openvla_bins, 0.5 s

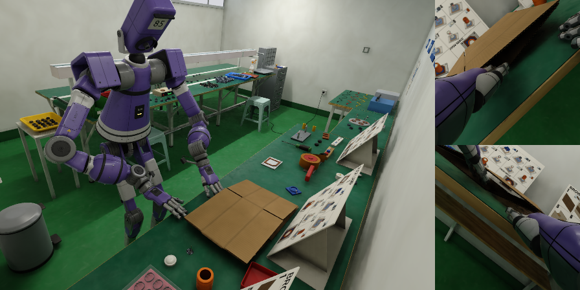R -208 299 1047, 22 93 29, 84 -3 -54, 28, tips 55 104 74, 26 141 101, 4 153 102, -18 145 97. L -45 233 1148, -4 91 42, -65 -34 68, 31, tips 55 -103 75, 26 -143 96, 4 -155 100, -18 -145 98. Base. Camera 1522, 8 -88 -46

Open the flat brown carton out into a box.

170 131 100 128 129 129 75 128 128 128 128 129 127 128 128 128 128 128 128 128 128 128 128 128 128 75 128 128 128 128 128 128 128 129 130 128 128 128 128 128 128
